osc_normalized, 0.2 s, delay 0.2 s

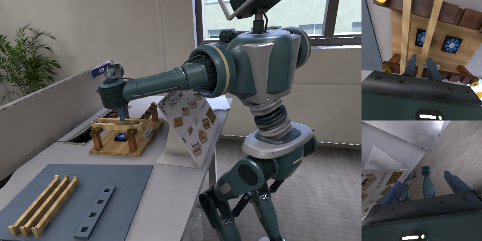R 327 -133 209, 0 0 -100, 0 -100 0, 110. L 435 409 140, 1 0 -100, 65 -76 1, 27. Base. Camera -618 766 605, 77 -48 -43, -56 -82 -9

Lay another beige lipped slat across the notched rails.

[0.000, 0.000, 0.000, 0.000, 0.000, 0.000, -1.00, -0.201, 0.276, -0.021, -0.001, 0.001, -0.272, 0.49, 0.000, 0.000, 0.000]
